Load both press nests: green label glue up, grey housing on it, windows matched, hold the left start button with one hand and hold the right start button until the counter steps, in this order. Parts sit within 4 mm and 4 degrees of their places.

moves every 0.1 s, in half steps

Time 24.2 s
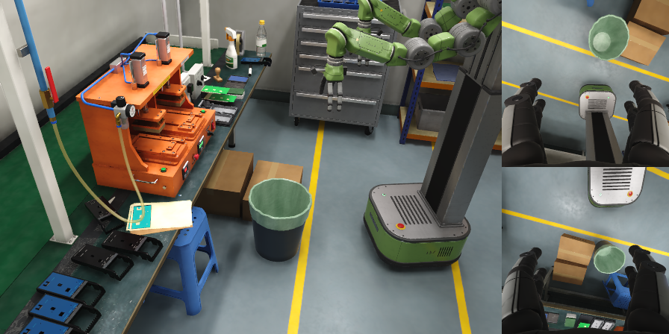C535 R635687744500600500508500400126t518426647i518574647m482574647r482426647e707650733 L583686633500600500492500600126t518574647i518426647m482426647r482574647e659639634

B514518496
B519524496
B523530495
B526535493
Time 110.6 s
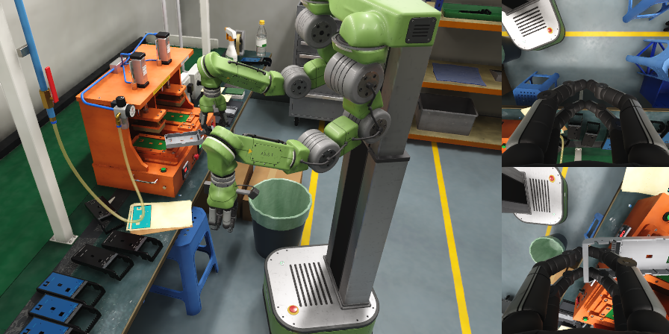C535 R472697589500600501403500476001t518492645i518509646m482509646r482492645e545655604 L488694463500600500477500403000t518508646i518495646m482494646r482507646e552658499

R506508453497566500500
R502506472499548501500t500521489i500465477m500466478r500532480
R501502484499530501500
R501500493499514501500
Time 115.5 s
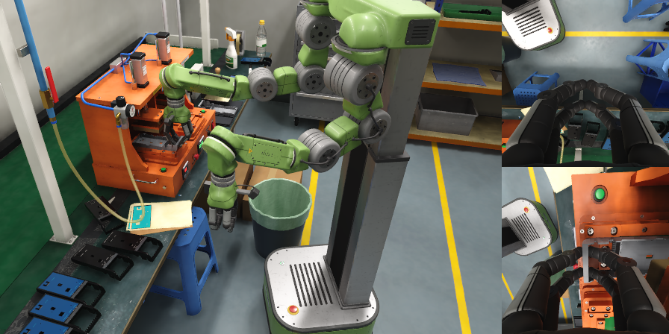C535 R441707586500600498403501524001t518492645i518509646m482509646r482492645e516656600 L488694463499600500477500403000t518508646i518495646m482494646r482507646e552657499

Rt500505498i500490496m500490496r500509497
Rt500499500i500501500m500501500r500499500
R501498501i500501500m500501500
Rt500499499i500501499m500501499r500499499
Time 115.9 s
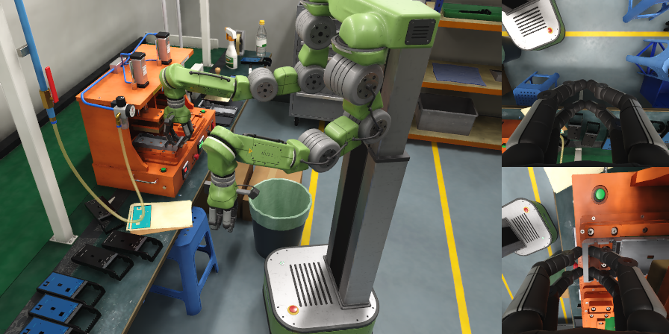C535 R441707586500600499403500524006t518489646i518511647m482511646r482490646e516656600 L488694463499600500477500403000t518508646i518495646m482494646r482507646e552657499

Rt500498499i500501499m500501499r500498499
Rt500494500i500506500m500505500r500494500
Rt500494501i500507500m500506500r500493501
Ri500505500m500505501r500495501
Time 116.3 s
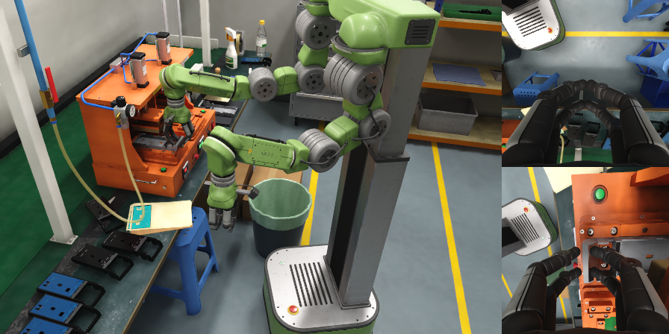C535 R441707586500600499403500524015t518484646i518516646m482515646r482485646e516656600 L488694463500600500477500403000t518508646i518495646m482494646r482507646e552657499

Ri500502500
hold
R503492500
R501484501
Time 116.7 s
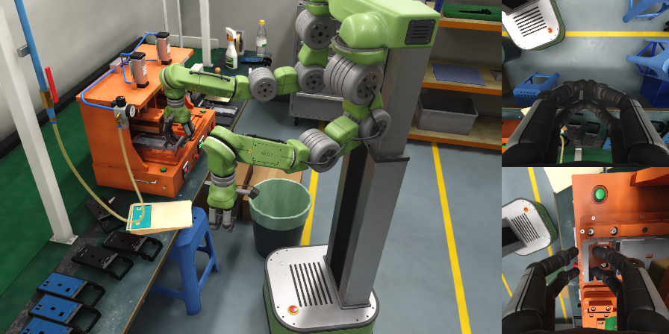C535 R441707586500600499403500524019t518483646i518518646m482518647r482483646e516656600 L488694463500600500477500403000t518508646i518495646m482494646r482507646e552657499

R501476501
R501470501
R503474500t500499500
R503480500
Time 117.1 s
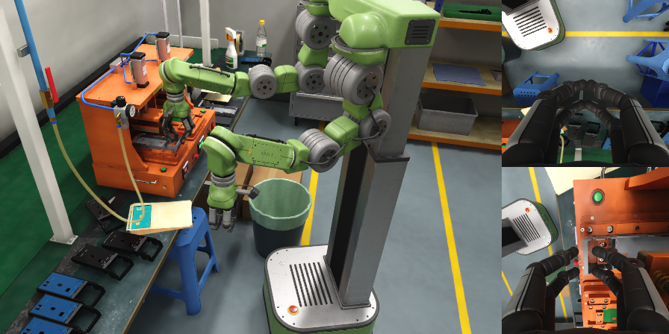C535 R441701586500600499403500524019t518483646i518518646m482518647r482483646e516653600 L488694463500600500477500403000t518508646i518495646m482494646r482507646e552657499

hold
hold
hold
R509494508
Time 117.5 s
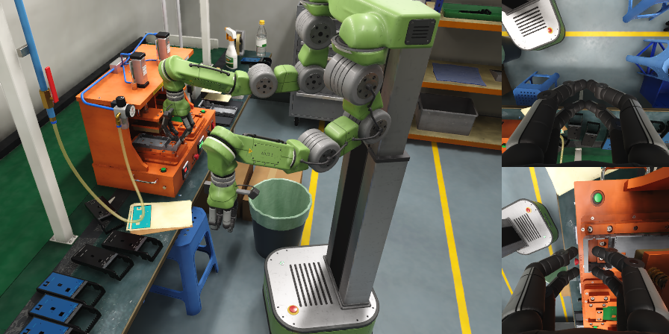C535 R441700586500600498403500524020t518482646i518518646m482518647r482483646e516652600 L488694463500600500477500403000t518508646i518495646m482494646r482507646e552657499

R519490518503498500500
R530488539
R536488564500498500500
R540494592500496500500
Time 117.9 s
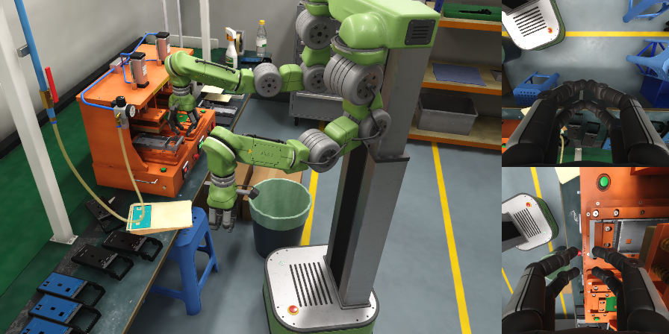C535 R446698594500600499402500522020t518482646i518518646m482518647r482483646e522653603 L488694463500600500477500403000t518508646i518495646m482494646r482507646e552657499

R539500611501494501500
R535506621501494501500
R532510624503494503500
R532512624502494504500
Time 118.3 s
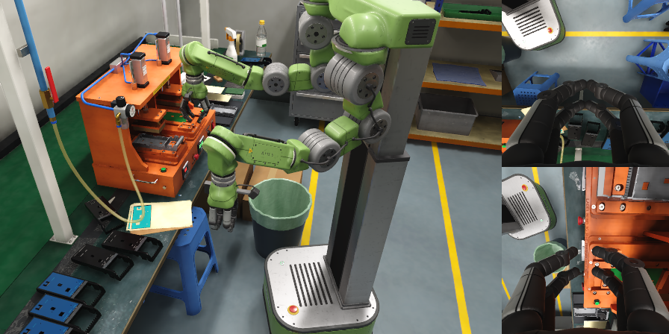C535 R454699619498600500402498518020t518482646i518518646m482518647r482483646e530656611 L488694463499600500477500403000t518508646i518495646m482494646r482507646e552657499

R531512625503492506500
R528512625503492508500
R528514625503494508500
R526516624503494508500
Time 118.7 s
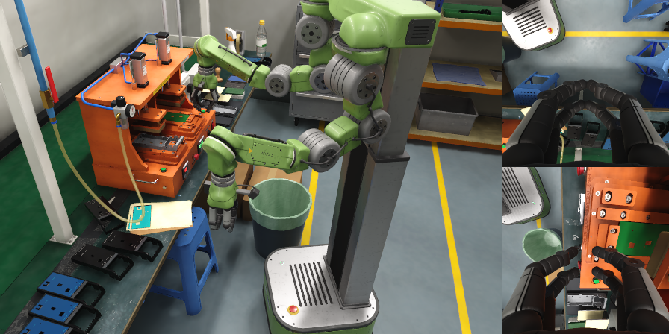C535 R459702643493600500401493513020t518482646i518518646m482518647r482483646e533660618 L488694463499600500477500403000t518508646i518495646m482494646r482507646e552657499

R524518624503494508500
R521524624503496508500
R519530622503496508500
R515540618503496506500
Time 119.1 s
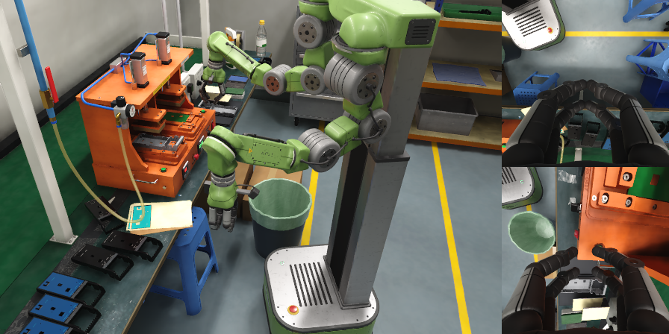C535 R465708674486599500401486508020t518482646i518518646m482518647r482483646e533664628 L488694463499600500477500403000t518508646i518495646m482494646r482507646e552657499

R511548611
R506552596501498499500
R502552579503498497500
R500540552503500497500
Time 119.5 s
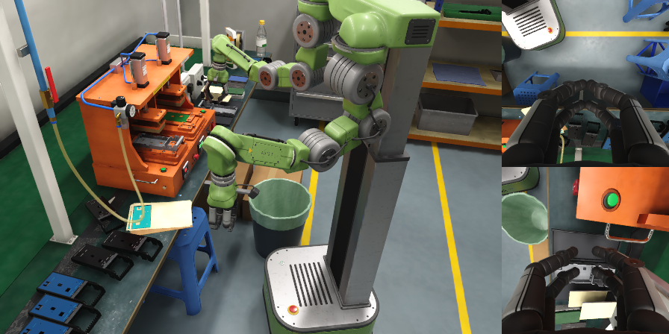C535 R466719695487599500401487506020t518482646i518518646m482518647r482483646e528664640 L488694463499600500477500403000t518508646i518495646m482494646r482507646e552657499

R500526530
R500510511503500500500
R501500501
hold
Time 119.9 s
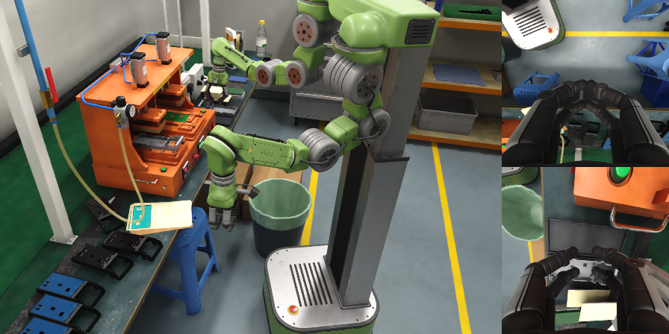C535 R466723700488599501401488506020t518482646i518518646m482518647r482483646e526664643 L488694463499600500477500403000t518508646i518495646m482494646r482507646e552657499

hold
hold
hold
R500498497
hold
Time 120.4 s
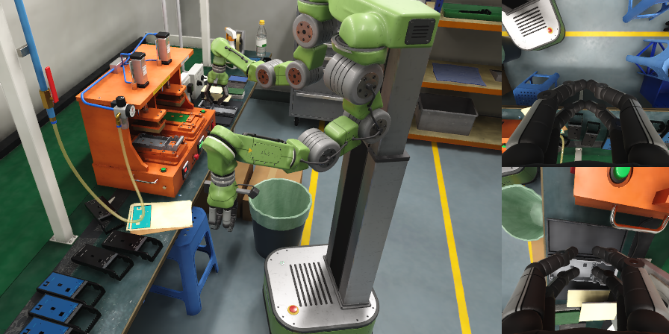C535 R466723700488599501401488506020t518482646i518518646m482518647r482483646e526664643 L488694463500600500477500403000t518508646i518495646m482494646r482507646e552657499

hold
hold
B503500497
R501498499 B513500487
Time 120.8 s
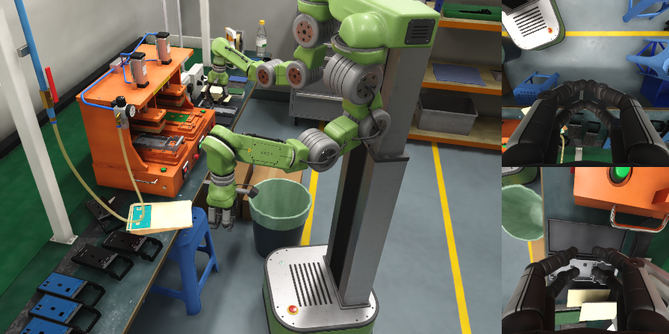C535 R466723700488599501401488507020t518482646i518518646m482518647r482483646e526664643 L487694463499600500477500403000t518508646i518495646m482494646r482507646e551657499

B526500474
R494502497 B537500464
B542500459
B542499460
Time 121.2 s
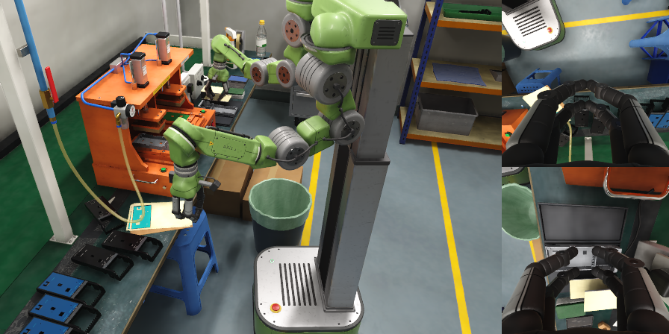C535 R466723710488599502402488518020t518482646i518518646m482518647r482483646e520664646 L460694473500600500466500406000t518508646i518495646m482494646r482507646e531657501

B535499466
B523500477
B509500490
hold
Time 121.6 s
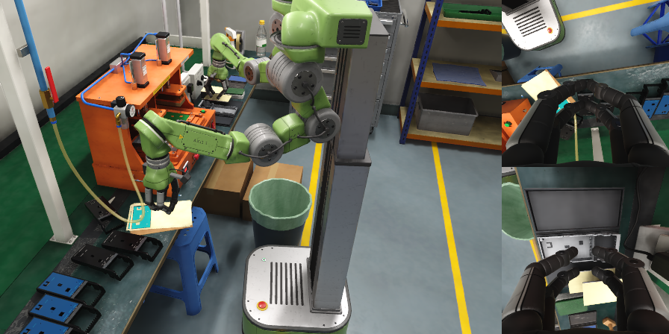C535 R465724717489599503404488524020t518482646i518518646m482518647r482483646e516664650 L445694480500600500461500408000t518508646i518495646m482494646r482507646e516657504

hold
hold
hold
hold
